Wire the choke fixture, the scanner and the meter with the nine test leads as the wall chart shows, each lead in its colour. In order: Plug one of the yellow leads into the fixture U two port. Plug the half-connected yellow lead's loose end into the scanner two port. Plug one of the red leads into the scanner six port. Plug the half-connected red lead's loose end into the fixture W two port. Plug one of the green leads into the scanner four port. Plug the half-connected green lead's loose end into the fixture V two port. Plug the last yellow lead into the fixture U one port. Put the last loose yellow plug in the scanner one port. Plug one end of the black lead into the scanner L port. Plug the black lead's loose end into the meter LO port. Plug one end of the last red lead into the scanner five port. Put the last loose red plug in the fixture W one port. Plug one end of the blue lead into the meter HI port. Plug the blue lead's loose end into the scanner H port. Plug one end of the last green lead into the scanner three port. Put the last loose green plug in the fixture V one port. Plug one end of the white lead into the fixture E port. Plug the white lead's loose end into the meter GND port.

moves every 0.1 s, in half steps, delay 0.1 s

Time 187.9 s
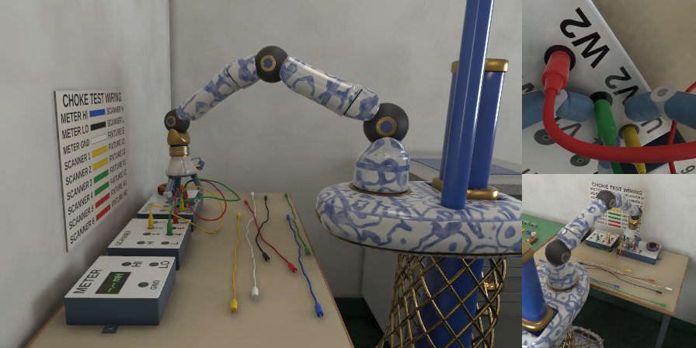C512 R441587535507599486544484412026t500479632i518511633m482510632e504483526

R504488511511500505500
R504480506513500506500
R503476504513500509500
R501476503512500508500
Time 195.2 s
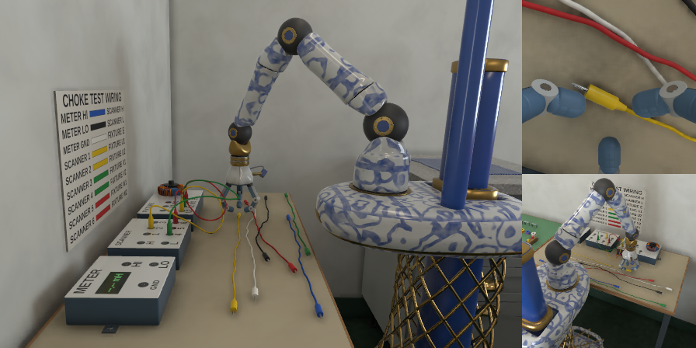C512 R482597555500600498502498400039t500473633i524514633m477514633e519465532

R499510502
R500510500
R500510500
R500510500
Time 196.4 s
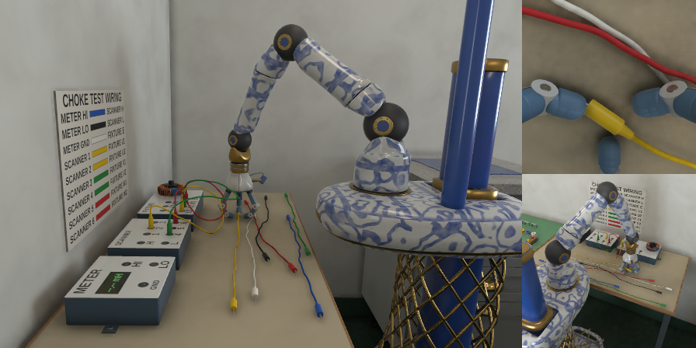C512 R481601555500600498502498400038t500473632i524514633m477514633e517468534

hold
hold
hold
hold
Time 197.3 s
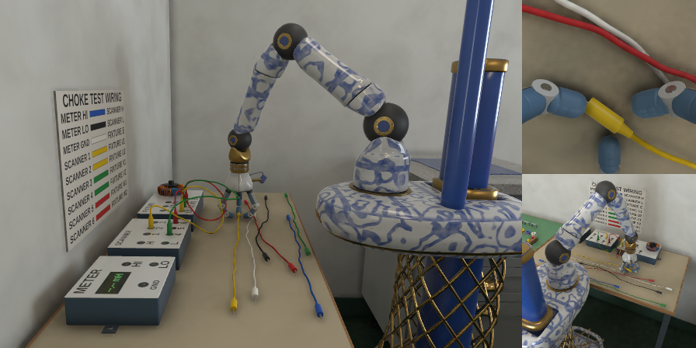C512 R481602555500600502502502400035t500472632i521512633m479512633e516468531

R500508500506500501500i495497500m505497500
R499506497507500499500i495497500
R501504498504500500500i495497500m505497500
Ri495497500m505497500
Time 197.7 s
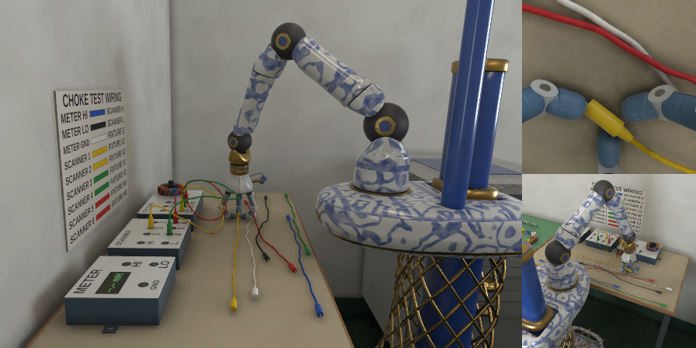C512 R481602556500600507501507400027t500473631i515509633m484509633e514468528

R500504500i495497500m505497500
Ri495497500m505497500
Ri500500499m505497499
Rt500502501i498499498m501500498
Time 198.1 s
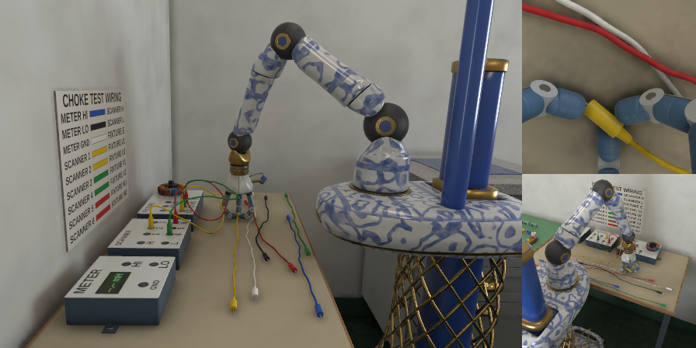C512 R481602556499600507501507400020t500473631i511506634m488506633e514468528

R501494498m500500498
R501484498m500500499
R500478500
R501478503
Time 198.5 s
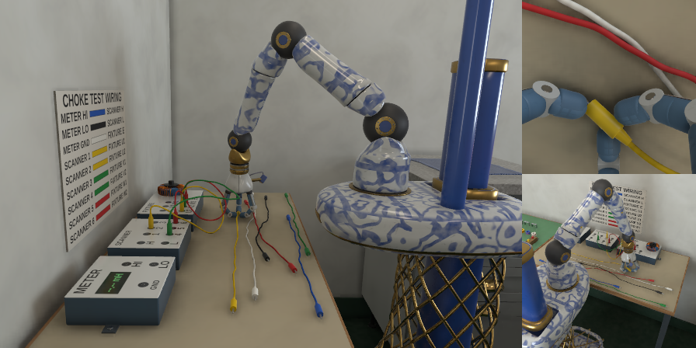C512 R481600555499600507502507400019t500474632i511506633m488507633e516466527

R499486502
R500494500
Ri499499500
hold
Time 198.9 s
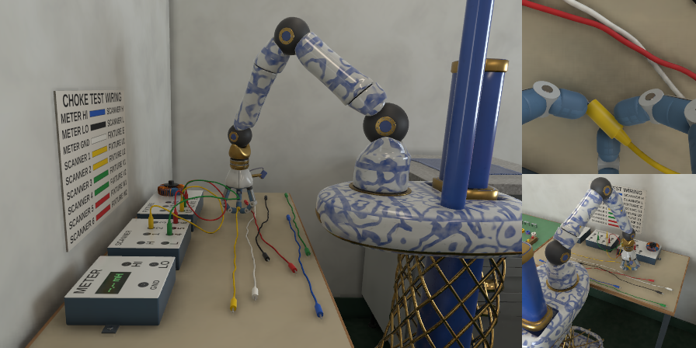C512 R481598555499600507502507400019t500474632i511506633m488507633e517465527

hold
R500496500t500503499i496498498m504499498
R500492500t500509495i489494491m511494492
R500490500t500516491i481489483m519490484
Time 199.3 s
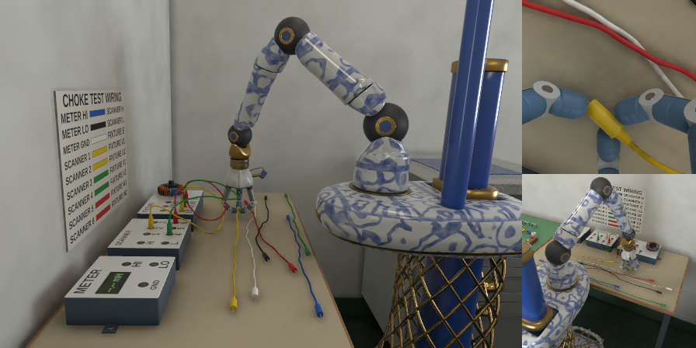C512 R481597555499600507502507400018t500475632i511506633m488507633e517464526

R500492500t500519488i477487477m523487478
R500492500t500514491i483491485m517491485
R500490500t500517491i480489482m520489483
R500490500
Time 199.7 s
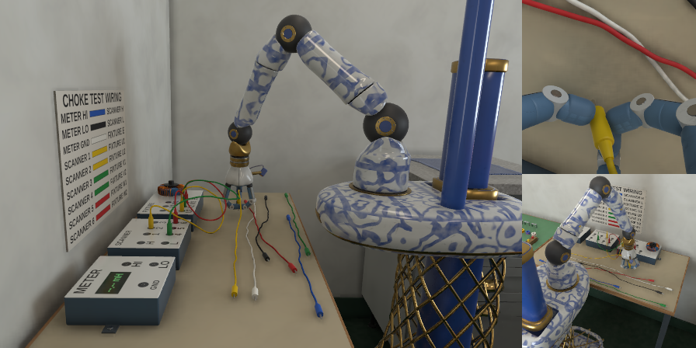C512 R481595555499600507502507400006t500481629i506503629m494503629e518463526

R500492500t500517489i479488480m520488481
R500494500m521488480
Rm521488479
Ri479488478
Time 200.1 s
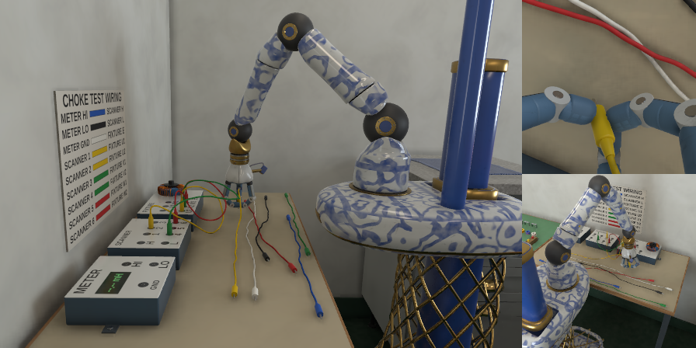C512 R481594555499600507502507400005t500481631i505503630m494503630e519462526

hold
R502500501t500516490i480489481m519489481
R510496498t500513491i482490483m517490484
R521492495t500512493i484491486m515491486
R538482488t500511494i486492488m514492488
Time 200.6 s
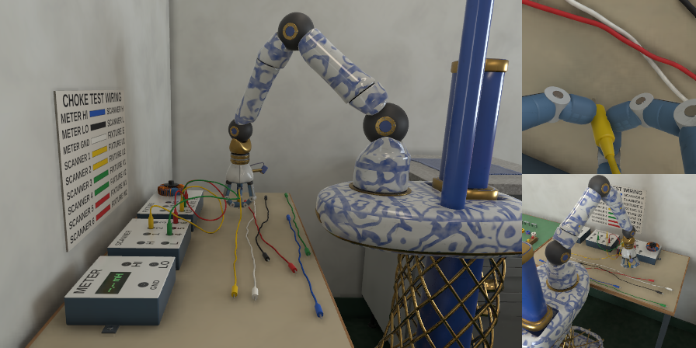C512 R483593555499600507502507400005t500481631i505503631m494503630e520461525

R550470480t500510494i487493489m513493489
R552450468496500498500t500509494i488493490m512493490
R542432456495500497500m511494491
R529420447494500499500t500509495i489494491
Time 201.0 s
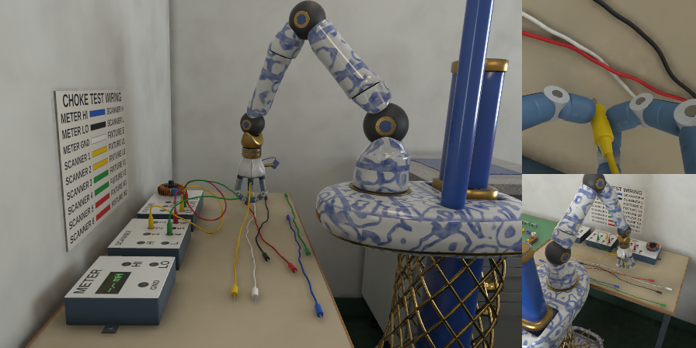C512 R493584550499600506501506400005t500480631i505503631m494503630e532451521

R514418445491500500500m510494492
R498416445490500497500
R482418446490500497500i489494492
R455428451489500499500t500508495
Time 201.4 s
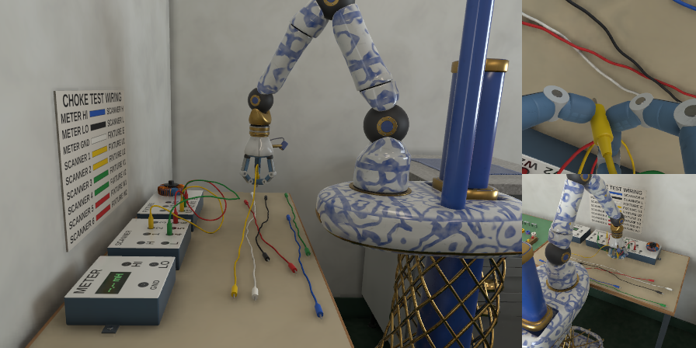C512 R495566538499600500501500400006t500480632i505503631m494503630e547442514

R434442458489498499500
R415462468489498499500e462514495
R403478476487500500500e441526502
R396490484488500501500
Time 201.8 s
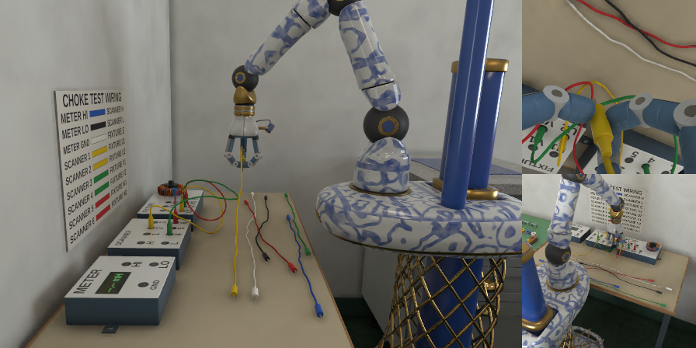C512 R479555529499600493502493400006t500480632i505503631m494503631e540444513

R395496490488500501500
R396500493488500501500i490495492
R394502492490500502500
R395506490489500504500
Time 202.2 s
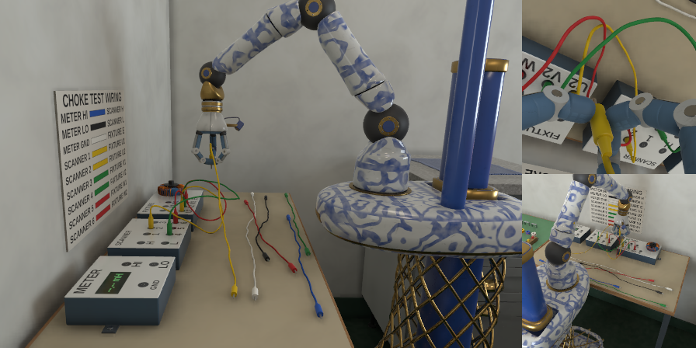C512 R457554526500599484502484401006t500480632i505503631m494503631e524455516

R397512491489500504500
R403530493492500503500
R412550492492502503500
R437572493492502503500
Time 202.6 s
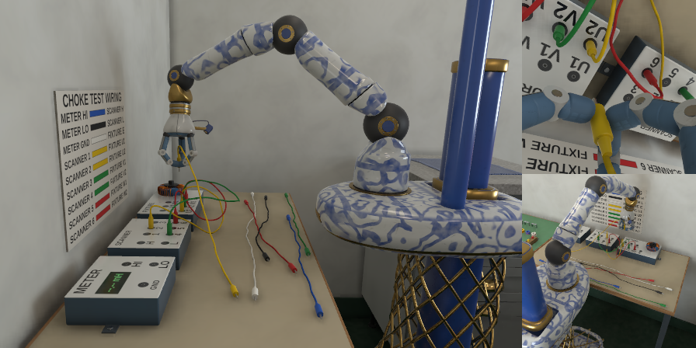C512 R435559524500597478503478403006t500480632i505503631m494503631e508473520

R461586498494500504500
R479582501
R491570500498500504500
R500550500
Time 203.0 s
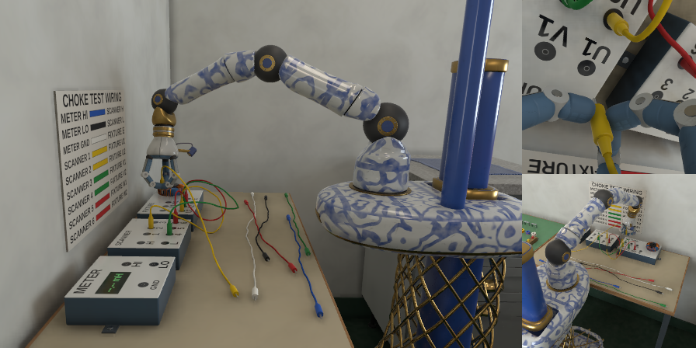C512 R427576523499596474503474404006t500480632i505503631m494503631e502486522

R502530501
R500512500
R500504500
hold
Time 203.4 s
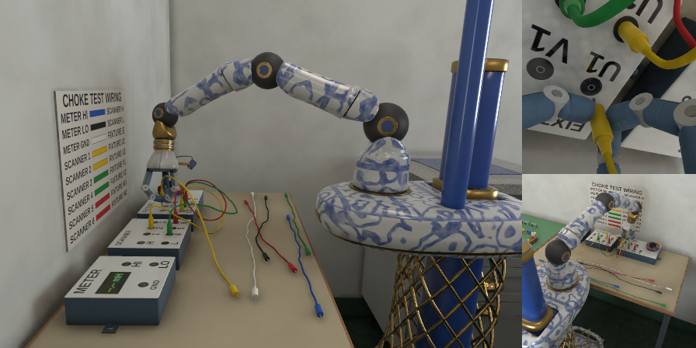C512 R427582523499596473503473404006t500480632i505503631m494503631e501488523

hold
hold
R500502500
R501508503498500499500
R501510503499500497500
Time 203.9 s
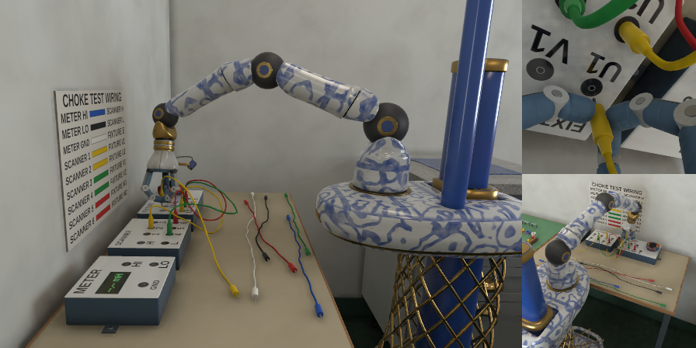C512 R427582523498596473503473404006t500480632i505503631m494503631e501489523

R502510501499500497500
R503510499
R500508500
R500508500
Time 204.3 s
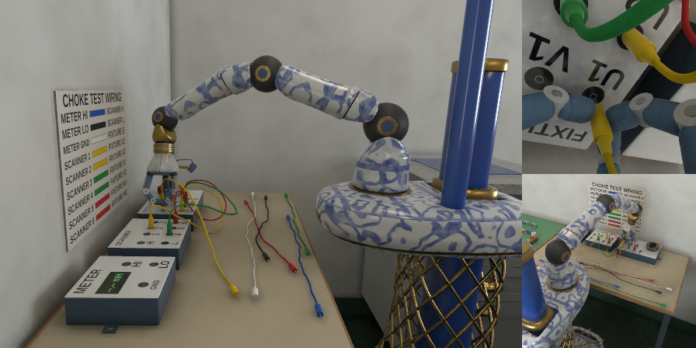C512 R428585524500596473502473404006t500480632i505503631m494503631e500491523

R500508500
R500508500
R500510500
R500512500
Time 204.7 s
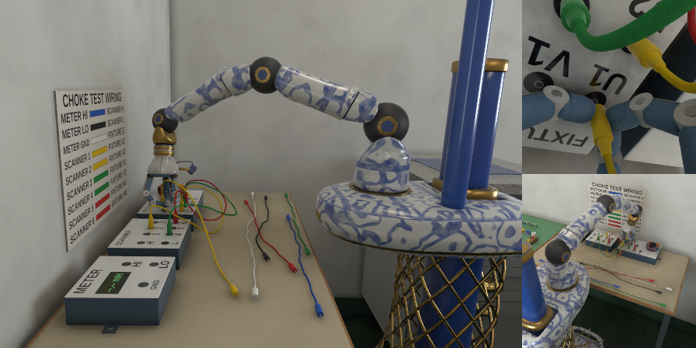C512 R428586524500596473502473404006t500480631i506503631m494503630e500491524

R500514500e495510493
R500512500
R501512498
Rt500507497
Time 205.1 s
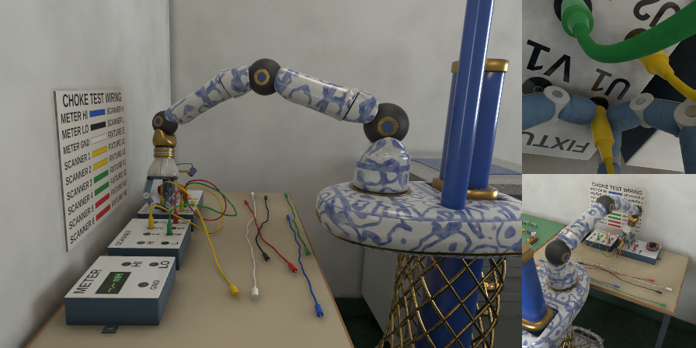C512 R428587524499596473502473404005t500481630i506503631m494504630e500492523

R500498500
hold
Rm510494492
hold
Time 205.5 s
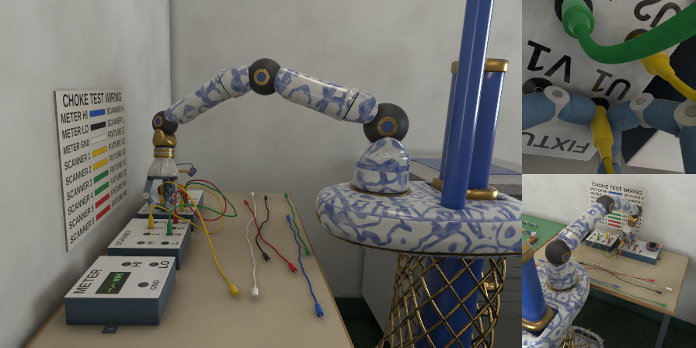C512 R428587524500596473502473404005t500481630i506503631m494504631e500492523

hold
hold
hold
hold
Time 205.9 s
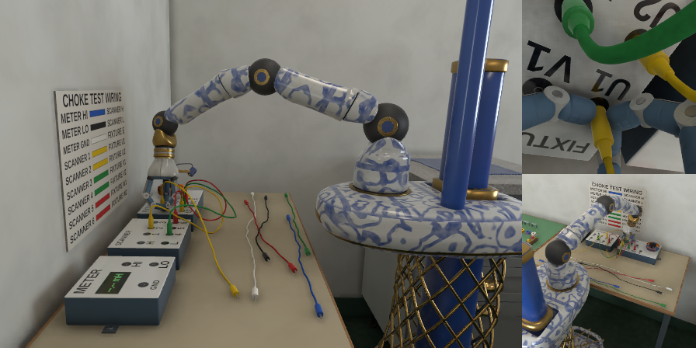C512 R428587524500596473502473404006t500481631i506503631m494504631e500492523

Rt500506497i491495493m508495493
Rt500503499i496498497m504498497
Rt500499500i501500500m500500501
Ri501501500m499500500
Rt500498500i501501500m498501500
Rt500498500i501501499m498501499
Rt500495500i504502499m496502499
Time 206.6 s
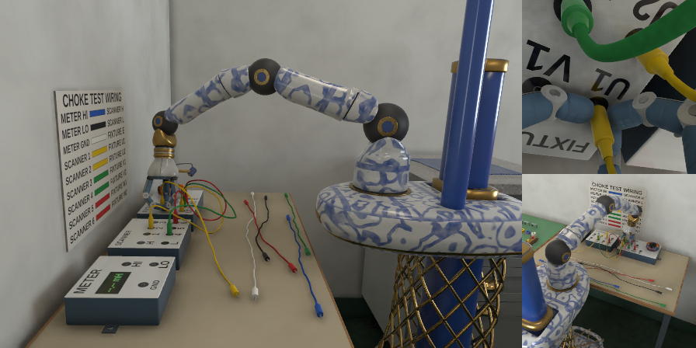C512 R428587524500596473502473404010t500478631i508504632m492505631e500492523

Rt500494502i509506501m491505501
R500500500t500497501i509505501
Rt500501501i507504501
Rt500502501m496502501
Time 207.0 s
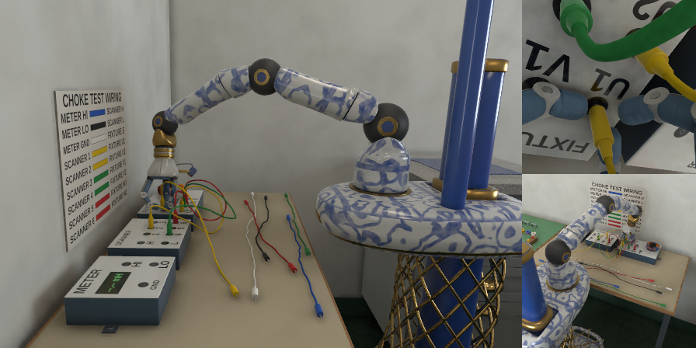C512 R428587524500596473502473404025t500475632i516509632m484509632e500492523

hold
Rt500501501
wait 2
R499498502507500499500t500500501
R499494506516500499500
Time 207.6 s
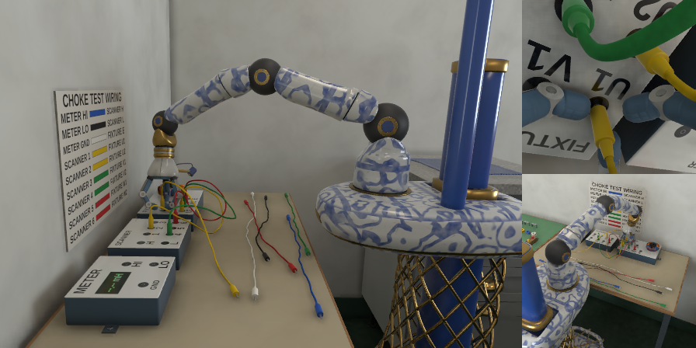C512 R428587524500596474502474404027t500477633i517510632m482510633e500492522

R499486506522498500500t500501500
R500478504526498502500t500502499
R499474502526500502500t500503499
R500476500522500500500i499500501m501499500
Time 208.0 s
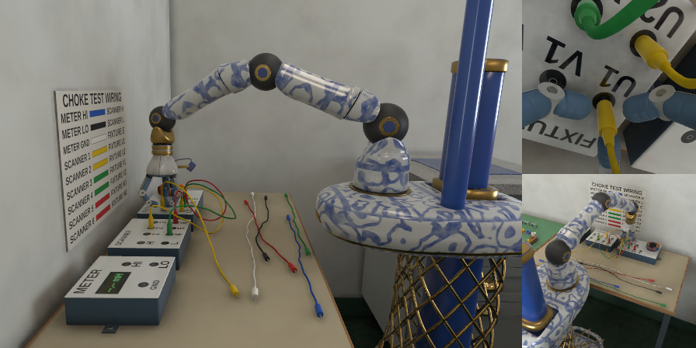C512 R428584525500600490503490401026t500478633i517510632m482510633e501486514

R500484500516500499500t500505500i496498500m504497500
Rt500505500
R500498500i496497500m504498500
Rt500504500i496498500m505498500
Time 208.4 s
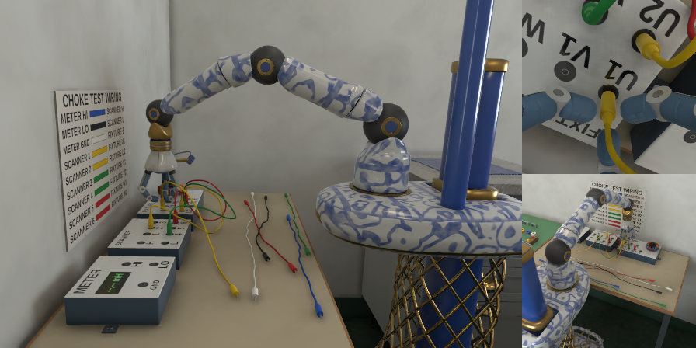C512 R428581526500600500503500400018t500483632i514508632m485508633e501485510

Rt500504500i496498500m505498500
Rt500504500i496498500m504498500
Rt500504500i496498500m504497500
Rt500504500i496497500m504497500
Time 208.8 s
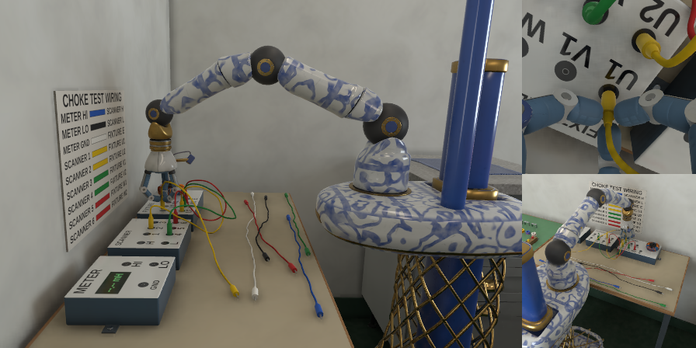C512 R428581526500600500503500400008t500487632i510506633m490506633e501485510

R500502500t500502500i498499500m504497500
Rt500503497i495497496m505497496
R500506500t500508493i488493489m512493489
R500510500t500513489i483490483m517490483
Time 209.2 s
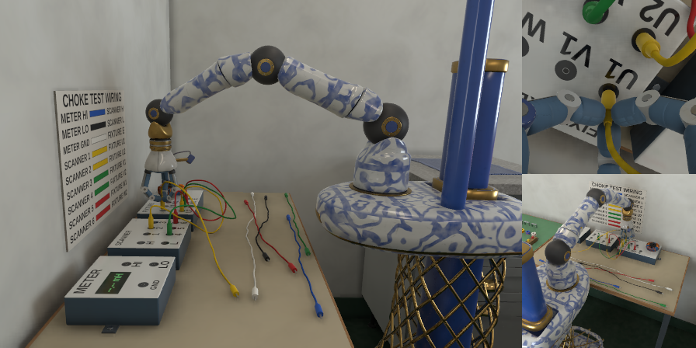C512 R428581526500600500503500400006t500488633i510505633m491505633e501485510

R500514500i482490484
R500516500
R502520501t500513491i482490485
R502522501
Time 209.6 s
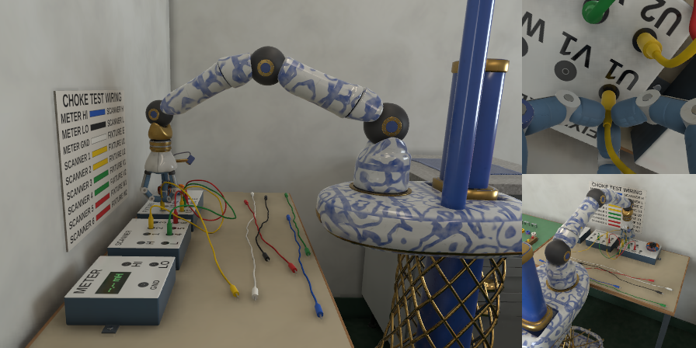C512 R427582526500600500503500400006t500488632i510505632m491505633e501486510

R500522500
R500522500
hold
R500522500
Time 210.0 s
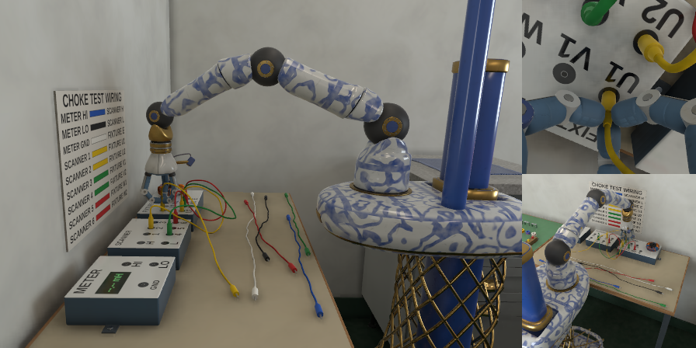C512 R428583526499600500503500400007t500488632i510505632m491505632e500486510

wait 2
R500520500t500508495i489494492m511494492
R500518500t500501499i498499499m502499499
R500516500t500499500i501500500m499500500
R500512500t500498500i501501500m499501500
Rt500497501i502501501m498501501
R501506498t500497501i503502501m497502501
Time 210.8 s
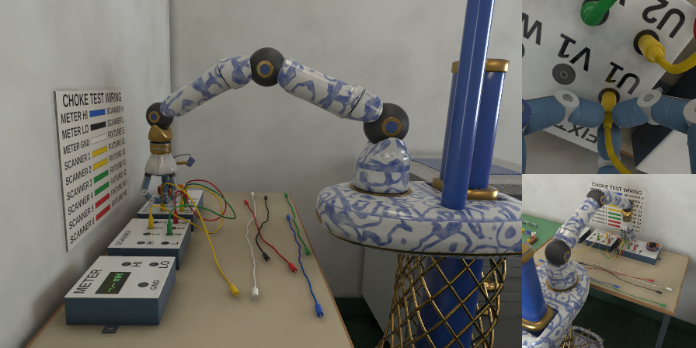C512 R427584526500600500503500400009t500487631i511506631m490506632e500487511

R501492498t500492501i508504501m491505501
R500476500t500486501i513507500m487507500
R502454501t500489501i510506500m489506500
R502434501t500494500
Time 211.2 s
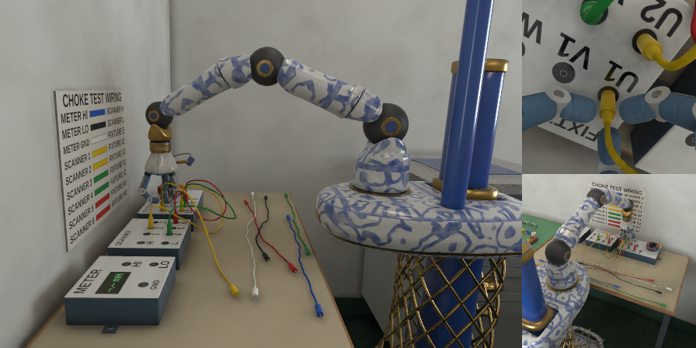C512 R428581526500600500503500400030t500476633i520511632m481511632e502484510

R504412500
R507398499500502500500
R518396491500516500500
R530412480500530500500
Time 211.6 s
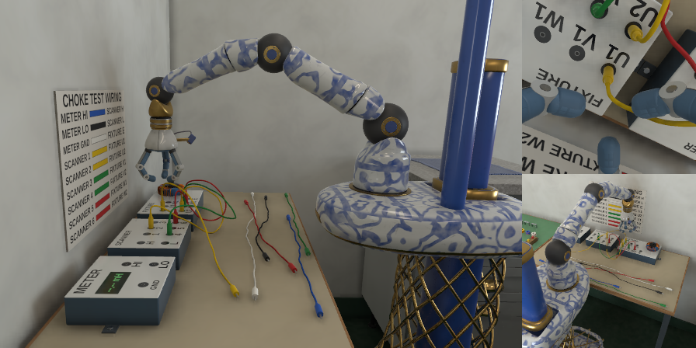C512 R429560526499600500501500400038t500472633i523513632m477513632e508473509

R542446456500540500500
R548478435501548498500e540452448
R549498426501554498500e537462445
R546508427500556500500e534470450
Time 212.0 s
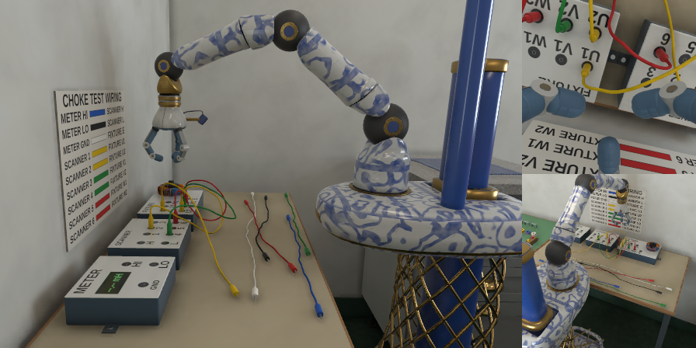C512 R438550514499600501469500405038t500472633i523513632m477513632e517462500

R545514429498558499500e532476454
R544514430498558499500e530482454
R541514431500560500500e529484456
R542516434500560500500e528488458
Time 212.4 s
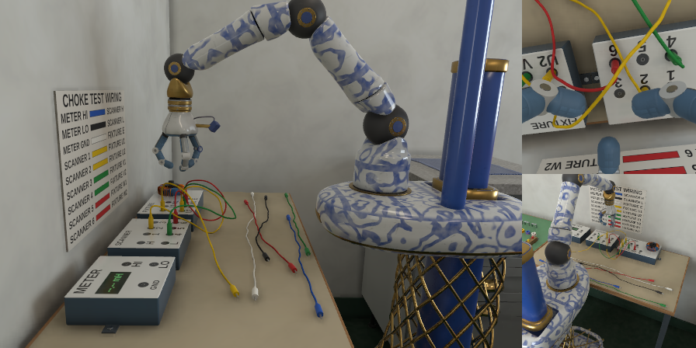C512 R448553498499600500430500428038t500472633i523513632m477513632e524457490

R540516433500562500500
R539514437500562500500
R539514437499562502500
R540514438499564502500
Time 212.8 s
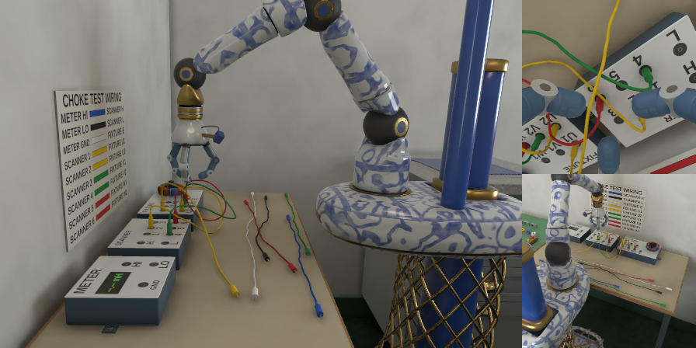C512 R457557484499600501405500468038t500472633i523513632m477513632e530455480

R540514435500564500500
R540514435498562499500
R539514437499562502500
R539514437499562502500
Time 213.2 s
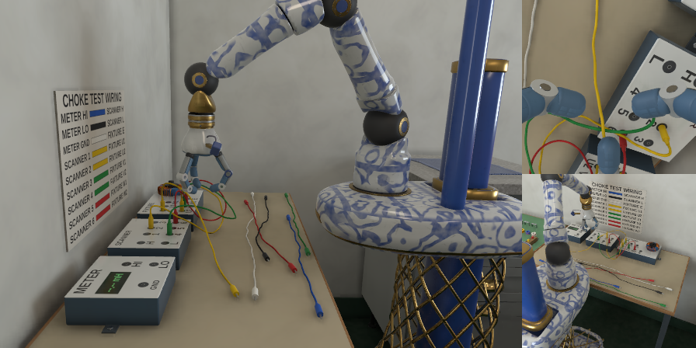C512 R465560469499600501401499516038t500472633i523513632m477513632e537454472

R541516431500562500500
R541516431500562500500
R540518433499560502500e533512452
R542526434499558502500
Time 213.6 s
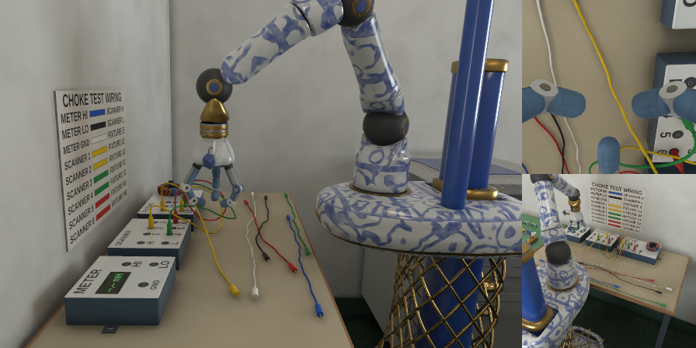C512 R474563454500600502420499560038t500472633i523513632m477513632e544456462

R540538435499556502500
R537552440499554502500
R528566454499548502500
R518576469497542501500
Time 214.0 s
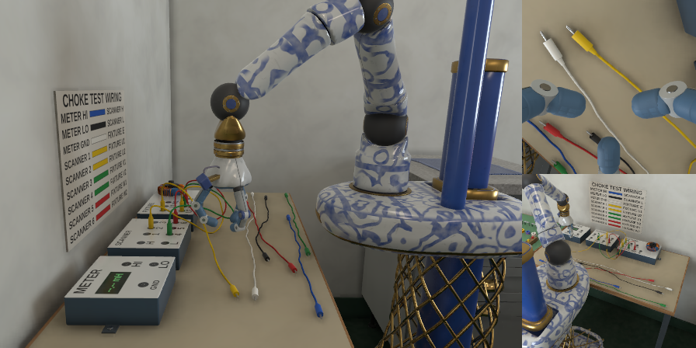C512 R483573440499600502452498588038t500472633i523513632m476513632e548463451

R508574484497530501500
R503562495500518500500
R502544501500510500500
R502528501
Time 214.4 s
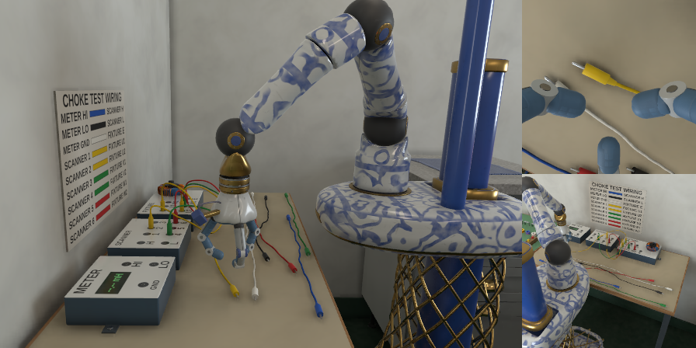C512 R485589437500600502471498596038t500472633i523513632m476513632e544471445

hold
R499502502
hold
R500500500
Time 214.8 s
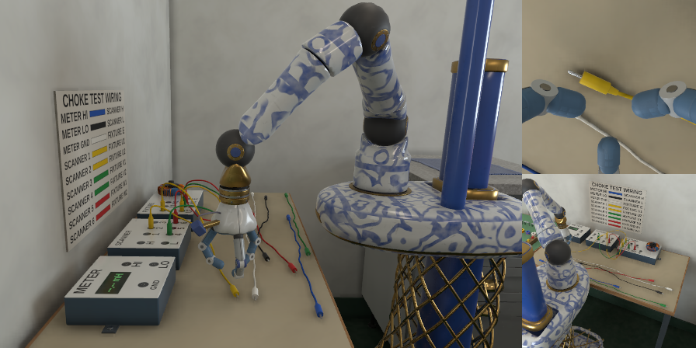C512 R485591437500600502471498596038t500472633i523513632m476513632e544472445

hold
R501504498
R502508496500498500500
R500508496
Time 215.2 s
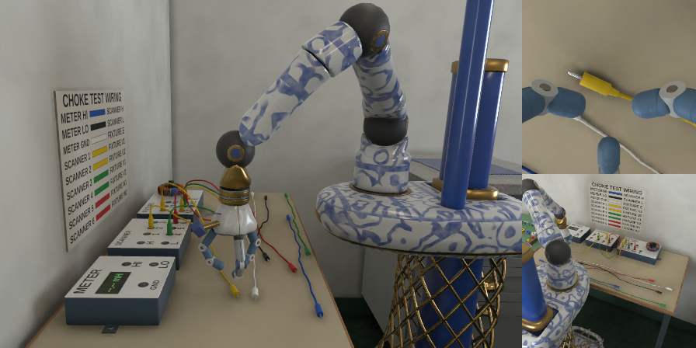C512 R485592437500600502471498596038t500472633i523513632m476513632e543472445

R500508496
R502508496499498502500
R502510496
R502510496
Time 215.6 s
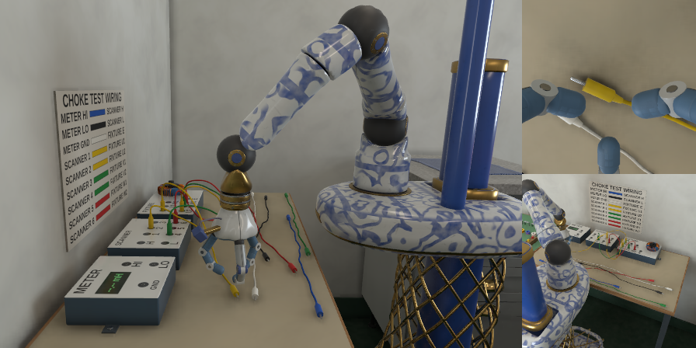C512 R485594436499600502470498595038t500472633i523513632m476513632e543473444

R500510496500498500500
R500508496
R502508496
R503508495
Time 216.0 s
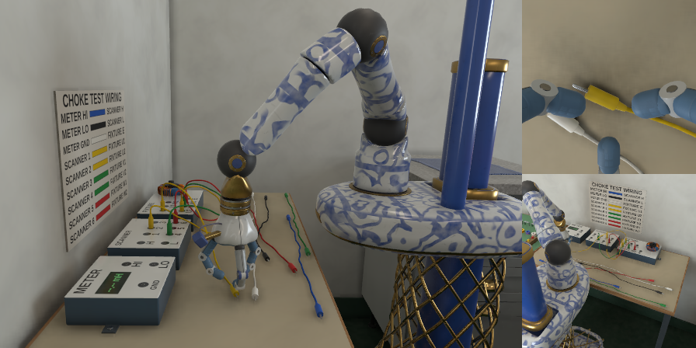C512 R485596435499600502469498595038t500472633i523513632m476513632e542474444

R502510496500498500500
R501510498
R500510500
R500510500
